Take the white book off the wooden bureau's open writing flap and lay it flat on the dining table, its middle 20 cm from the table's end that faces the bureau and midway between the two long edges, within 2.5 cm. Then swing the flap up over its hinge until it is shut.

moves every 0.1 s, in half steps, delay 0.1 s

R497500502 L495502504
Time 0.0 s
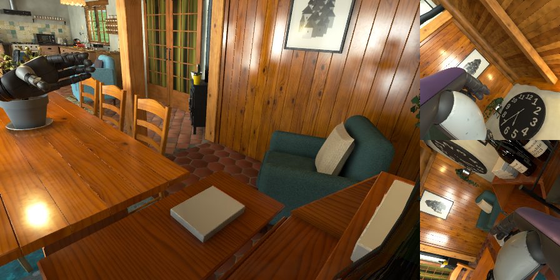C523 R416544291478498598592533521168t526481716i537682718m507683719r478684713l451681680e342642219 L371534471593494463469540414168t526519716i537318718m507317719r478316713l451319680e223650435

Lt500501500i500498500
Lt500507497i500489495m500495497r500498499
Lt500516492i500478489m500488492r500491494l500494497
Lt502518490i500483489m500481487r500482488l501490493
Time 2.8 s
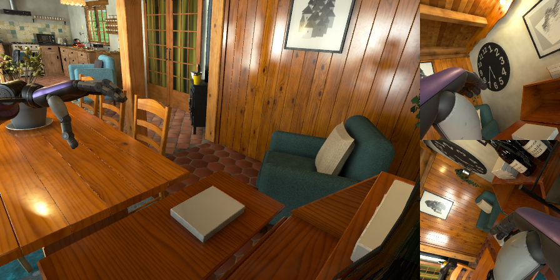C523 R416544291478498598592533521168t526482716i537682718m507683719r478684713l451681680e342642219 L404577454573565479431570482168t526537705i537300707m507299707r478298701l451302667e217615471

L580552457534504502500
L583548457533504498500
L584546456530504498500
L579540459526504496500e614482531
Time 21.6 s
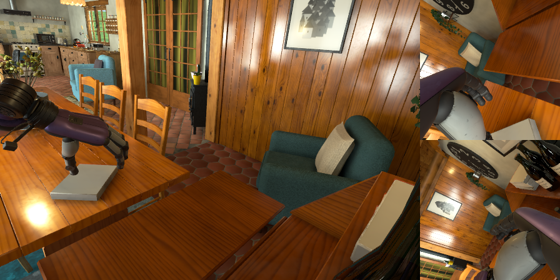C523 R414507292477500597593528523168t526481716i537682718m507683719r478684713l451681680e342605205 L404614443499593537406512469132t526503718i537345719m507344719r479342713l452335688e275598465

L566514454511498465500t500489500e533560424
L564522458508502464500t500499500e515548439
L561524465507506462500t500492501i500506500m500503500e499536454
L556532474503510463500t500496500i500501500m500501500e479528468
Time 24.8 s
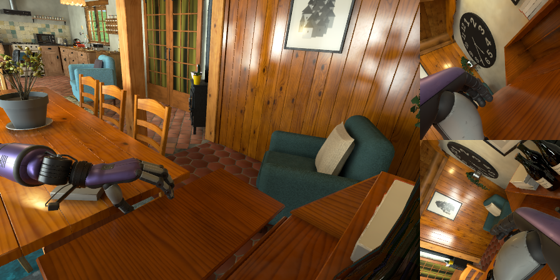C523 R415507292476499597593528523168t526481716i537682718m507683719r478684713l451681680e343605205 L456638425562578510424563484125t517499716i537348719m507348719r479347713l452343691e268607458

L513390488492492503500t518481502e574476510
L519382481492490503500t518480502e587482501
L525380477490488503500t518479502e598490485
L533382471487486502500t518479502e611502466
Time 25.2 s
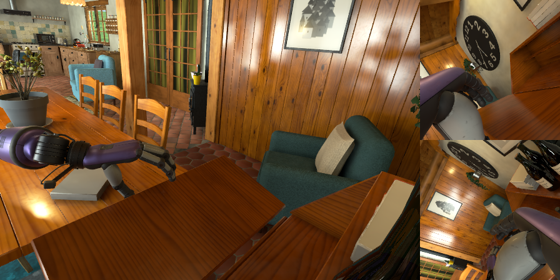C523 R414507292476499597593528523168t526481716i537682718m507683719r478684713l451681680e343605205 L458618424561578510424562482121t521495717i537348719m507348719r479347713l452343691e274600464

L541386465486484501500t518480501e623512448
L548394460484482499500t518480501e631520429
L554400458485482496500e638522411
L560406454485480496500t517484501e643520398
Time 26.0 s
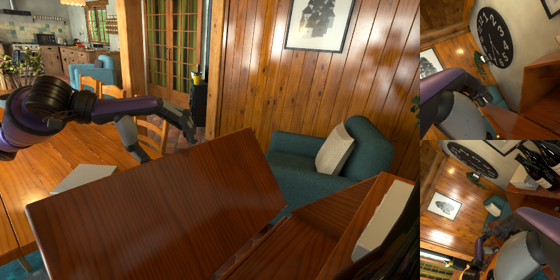C523 R414507292477500597593528523168t526481716i537682718m507683719r478684713l451681680e343606205 L477577408557582506427554459106t532480718i537348719m507348719r479347713l452343691e316597447

L575440433486480495500t505497500
L575448430485480493500t504499500e614468375
L574456431487482492500t504498500
L564466438488484494500t503499500
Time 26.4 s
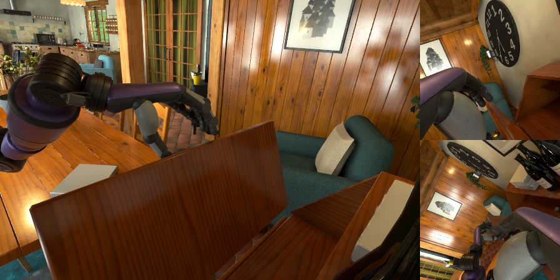C523 R414507292477499597593528523168t526481716i537682718m507683719r478684713l451681680e343606205 L493565394557582505433549445109t531483718i537348719m507348719r479347713l452343691e339593425

L556476444489488495500t503499500
L546484454491490494500t503500500
L536490464492492493500t503501500
L526494474494494495500t503502500
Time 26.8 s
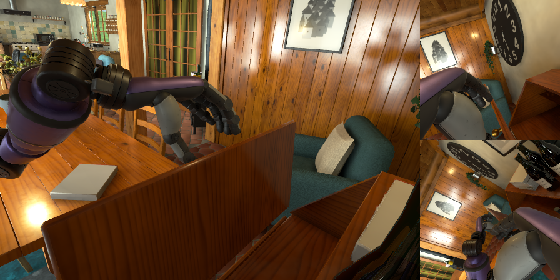C523 R415507292477499597593528523168t526481716i537682718m507683719r478684713l451681680e342605205 L506560383556583504438546436110t529484718i537348719m507348719r479347713l452343691e352586408

L517498483496496495500t503502500
L507500492496498495500t502502500
Lt502502500
L498502501t502503500
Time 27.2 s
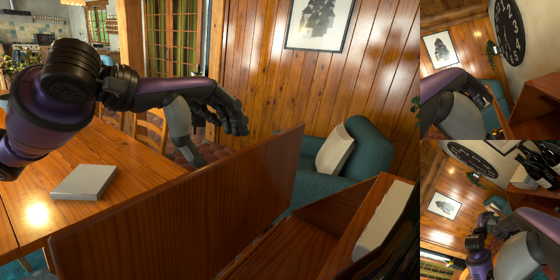C523 R414507292476499597593528523168t526481716i537682718m507683719r478684713l451681680e342605205 L510559378558582504441545433112t528486718i537348719m507348719r479347713l452343691e355584403

Lt501503500
L498502501t500497500i500505500m500504500r500504500l500504500
L493504508493498500500t499489500i500512500m500512500r500512500l500512500
L491506514487500502500t499488500i500512500m500512500r500512500l500512500
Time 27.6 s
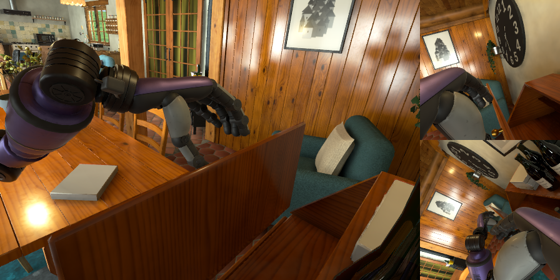C523 R414507292476499597593528523168t526481716i537682718m507683719r478684713l451681680e342605205 L510559378558581503441545433109t527486718i537351719m507350719r479349713l452347691e355585403

L489512523480500503500t499489500i500512500m500512500r500512500l500511500e504498495
L490522527475502503500t499491500i500512500m500512500r500512500l500512500e499502498
L492530526471502504500t500491500i500512500m500512500r499512500l500511500e497508492
L497534522470502502500t500491500i500512500m500512500r500512500l500511500e498508487
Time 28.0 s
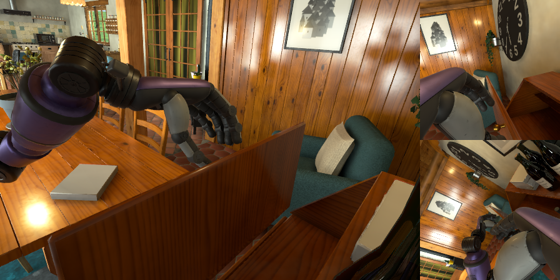C523 R414507292476499597593528523168t526481716i537682718m507683719r478684713l451681680e343605205 L508562381556582489439532428077t526471718i537368719m507368719r479366713l452364691e353586405

L500534517470500502500t500491500i500512500m500512500r500512500l500511500e501504484
L503532515475500503500t500490500i500512500m500512500r500512500l500511500e504502482
L505528511481500501500t500490500i500512500m500512500r500512500l500512500e507498480
L506526505487500502500t500489500i500512500m500512500r500512500l500512500
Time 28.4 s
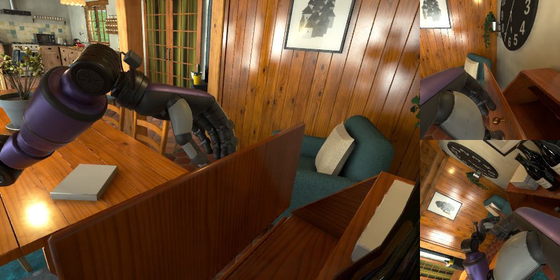C523 R414507292476500597593528523168t526481716i537682718m507683719r478684713l451681680e343605205 L509569383554579471437514424050t526459718i537384719m507383719r478382713l452378691e350590405

L507520500493498500500t500489500i500512500m500512500r500512500l500512500
L508514497t500488500i500513500m500512500r500513500l500513500
L505508496t500488500i500506500m500505500r500506500l500506500
Lt500488500m500505500r500505500l500505500
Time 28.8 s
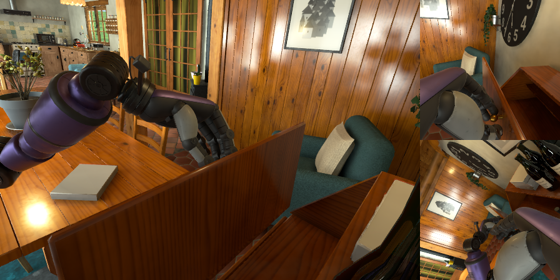C523 R414507292476499597593528523168t526481716i537682718m507683719r478684713l451681680e342605205 L511572382553578467437510423020t527445718i537399720m507399719r478398713l451395691e350591404

Lt500499499i500503499m500501500r500506500l500506500
Lt501494496i500508497m500503498
Lt501492496i499509497m500502498
Lt501492497
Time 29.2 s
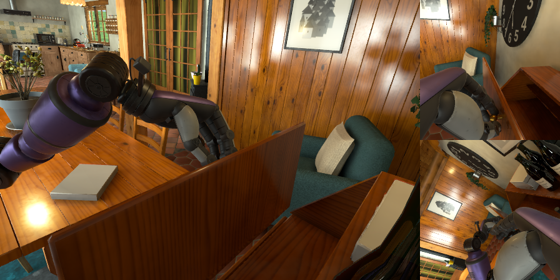C523 R415507292476499597593528523168t526481716i537682718m507683719r478684713l451681680e342605205 L511572382554578467438511423011t527438716i537400719m507402718r478404713l451401691e350591404

Lt501488497i499510497m500502500
Lt501491497i500509497m500501500
Lt501488496i500511496m500501499
Lt501495498i499507497m500499500
Lt501492498i499509497
Lt501489497i499510497m500501500
Lt502484495i499513496m500502499
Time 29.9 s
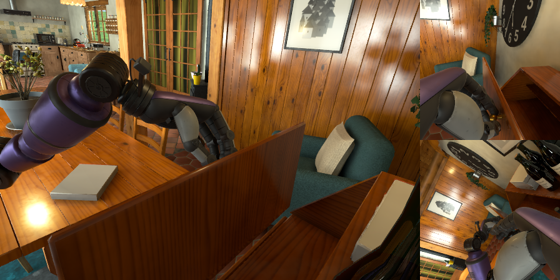C523 R415507292476499597593528523168t526481716i537682718m507683719r478684713l451681680e342605205 L511573382554578468438511423009t526437716i537400719m507403717r478405713l451402691e350591403

Lt501490497i499510497m500501500
Lt501492498m500501500r500502500l500502500
Lt501489497i500512496m500501500
Lt502485496i500514496m500502500
Lt502482494i499515495m500503499
Lt502479493i498516494
Lt502477492i498518493m500503499
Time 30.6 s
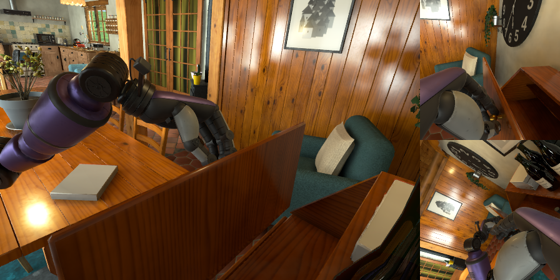C523 R414507292476499597593528523168t526481716i537682718m507683719r478684713l451681680e342605205 L511572382554578468438511422006t527437716i537401720m507407717r478407713l451403691e350591404

hold
L500498500t503476492i499520493m500503499r500502500l500502500
L506498495
L517496485e527472483
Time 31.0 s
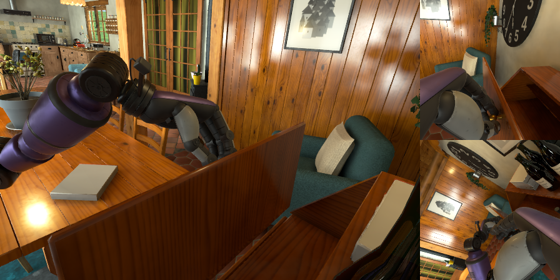C523 R414507292476499597593528523168t526481716i537682718m507683719r478684713l451681680e342605205 L512572382554578468438511422004t526436716i536401720m507410716r478408713l451405691e350591403

L529496472e536458491
L541496461e542448487
L551498451e547440483
L561500441e552432477
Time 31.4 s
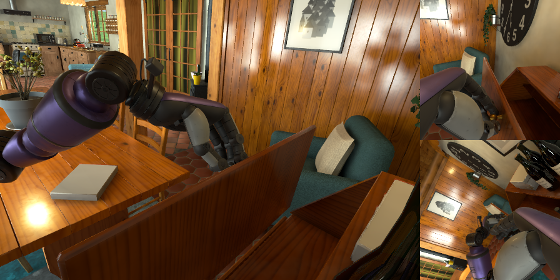C523 R414507292476499597593528523168t526481716i537682718m507683719r478684713l451681680e342605205 L519572375553579468438510422003t526436716i536401720m507411715r478409713l451405691e354585403

L566506434e555426470
L568510433t502476492i499521492m501501500r500501500l500501500e551430451
L564512436e545440430
L558514440
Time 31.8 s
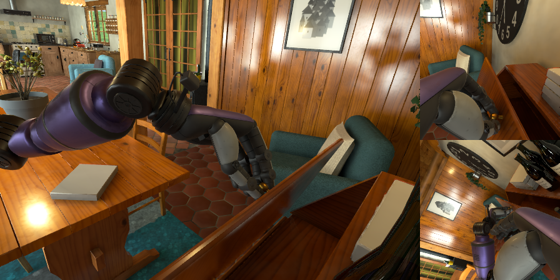C523 R415507292477499597593528523168t526481716i537682718m507683719r478684713l451681680e342605205 L534576361551580468437509422001t526434716i536402720m508411715r478409713l451406691e364572399

L549514449
L538508457t506478493i499520493m500501500r500501500l501501500
L528502464
L519498471t508479493i499518494r500502500
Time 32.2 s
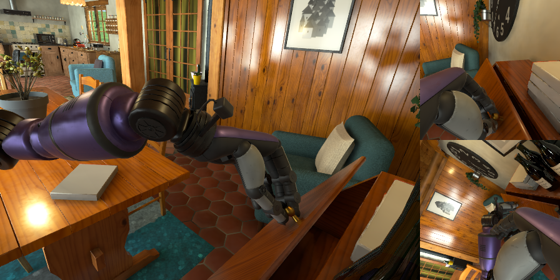C523 R415507292477500597593528523168t526481716i537682718m507683719r478684713l451681680e342605205 L545583351551580468437509423000t521430715i536405719m508411716r478410713l452407691e370564387

L511492477t508478493m500503500l500501500
L507486482
L503484488i499519493m500504499
L502482489
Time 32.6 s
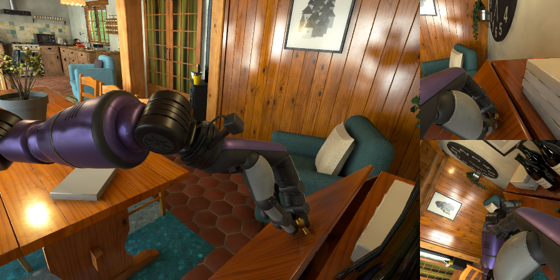C523 R415507292476499597593528523168t526481716i537682718m507683719r478684713l451681680e343605205 L548586348552579468437510423000t521428715i536405720m508411717r478412713l452408691e371562383

L500480490t508478492i499520493m500505498
L499480488
L499480488
L501480487
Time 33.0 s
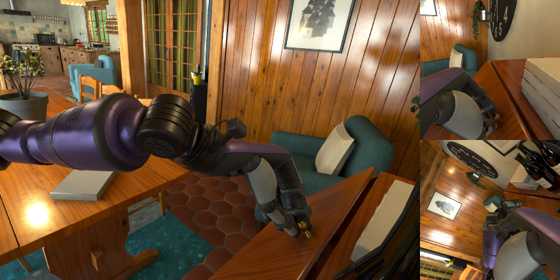C523 R415507292476499597593528523168t526481716i537682718m507683719r478684713l451681680e342605205 L549587347553579468438510422000t521428715i537406720m507411717r478412713l452408691e371561381

L501482487
L499482486
L499480486
L501482484
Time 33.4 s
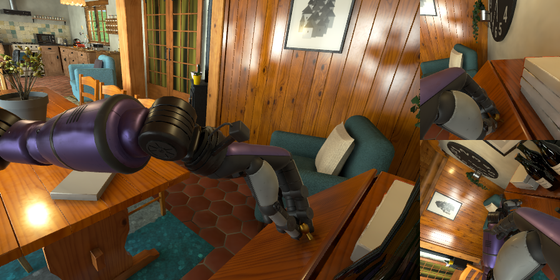C523 R415507292476499597593528523168t526481716i537682718m507683719r478684713l451681680e342605205 L550587346553579468438510422000t521428715i537407720m507411717r478412713l452408691e372560380

hold
hold
Lt509479493m500505499
L501480484t507497499i499500499m500490502r499486502l497487502
L500478483t507525503i501473502m499461506r498460503l497465503
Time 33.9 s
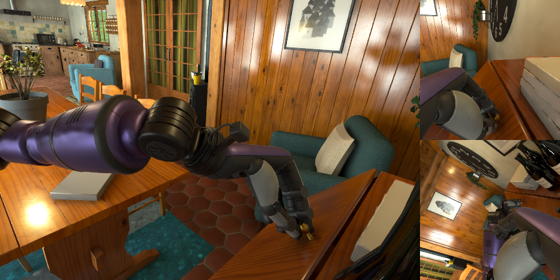C523 R415507292476499597593528523168t526481716i537682718m507683719r478684713l451681680e342605205 L550587346553579468438510422000t520428715i537408720m507411717r478411713l452408691e372560380

Lt504549503i502453501m499454505r500456501l499453501
L500482490t505547502i500460499m500460499r501460498
Lt504543500i499480498r501479497l502481498
L500508500t505530498i499489498m501490497r500490498l502489498
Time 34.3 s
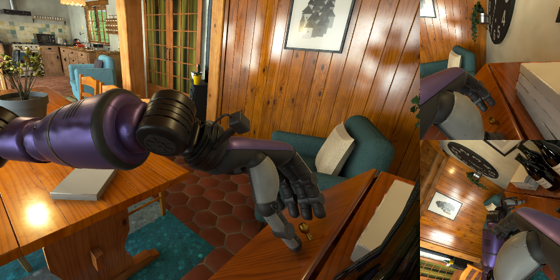C523 R414507292476499597593528523168t526481716i537682718m507683719r478684713l451681680e342605205 L551583344554578468437511423083t523472717i538363720m506361720r478360714l450359693e372559379

L498508497t506524498r500497499
L493502498i500495500
L488496504t505507499l500499499
L479486518t503500501
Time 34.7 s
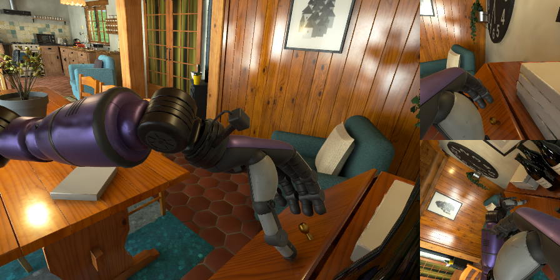C523 R414507292476499597593528523168t526481716i537682718m507683719r478684713l451681680e342605205 L550583344553578467437510423116t529497715i537355719m507355719r478354713l452351692e372559380

L471478531t498488502
L461470546t496486502
L455468557t497488501e496502535
L447470571
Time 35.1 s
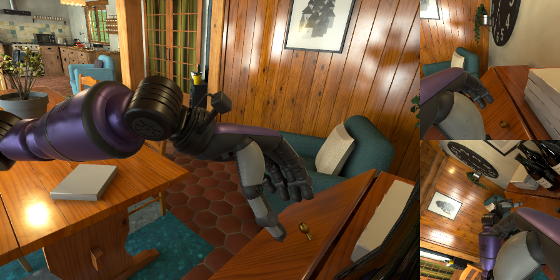C523 R414507292476499597593528523168t526481716i537682718m507683719r478684713l451681680e342605205 L544577351555577468438512422104t527485717i537355720m507355719r478354713l452350691e370564386

L443470581
L445476580
L451482573
L460492561
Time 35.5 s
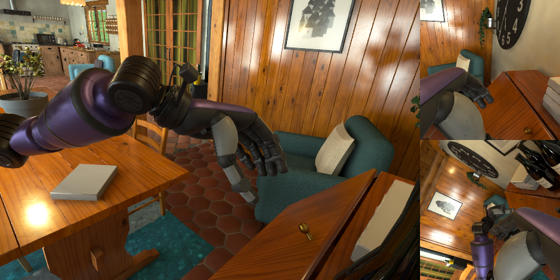C523 R414507292476499597593528523168t526481716i537682718m507683719r478684713l451681680e342605205 L533571367555577468439512422101t527482718i537355720m507355719r478354713l452350691e364571401

L468494551
L474496536
L483498525
L491502514e514482492
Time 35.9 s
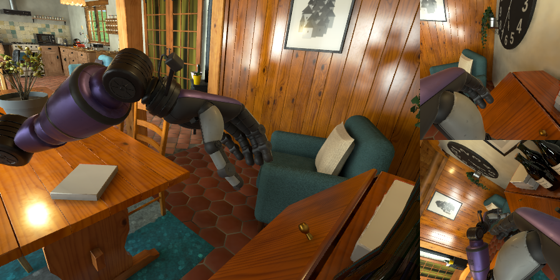C523 R414507292476499597593528523168t526481716i537682718m507683719r478684713l451681680e343605205 L527569376554577467438511422101t527482718i537355720m507355719r478354713l452350691e360575409

hold
hold
hold
hold
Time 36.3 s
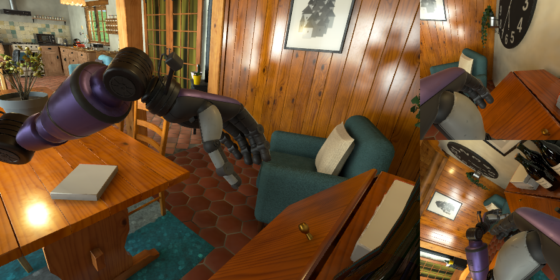C523 R414507292476499597593528523168t526481716i537682718m507683719r478684713l451681680e343606205 L526569377554578467438511423101t527482718i537355720m507355719r478354713l452350691e359575411

L497500502
L497500502
L497498502
hold
hold
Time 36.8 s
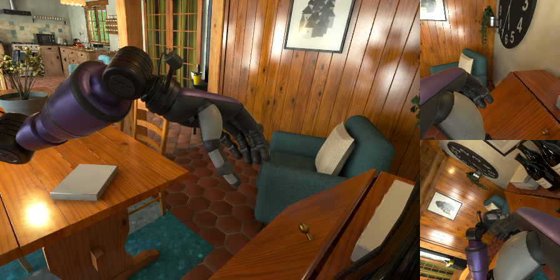C523 R414507292476499597593528523168t526481716i537682718m507683719r478684713l451681680e343605205 L526569377554578467438511423101t527482718i537355720m507355719r478354713l452350691e359574411

hold
hold
hold
hold
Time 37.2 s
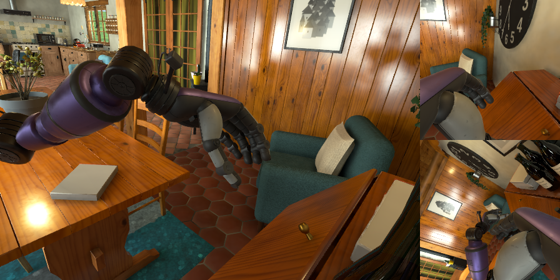C523 R414507292476499597593528523168t526481716i537682718m507683719r478684713l451681680e343605205 L526569377554578467438511423101t527482718i537355720m507355719r478354713l452350691e359574411

hold
hold
hold
hold
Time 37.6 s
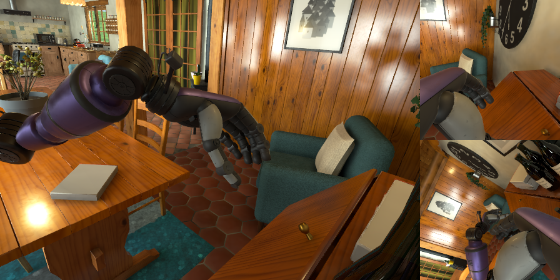C523 R414507292476499597593528523168t526481716i537682718m507683719r478684713l451681680e343605205 L526569377554578467438511423101t527482718i537355720m507355719r478354713l452350691e359574411

done
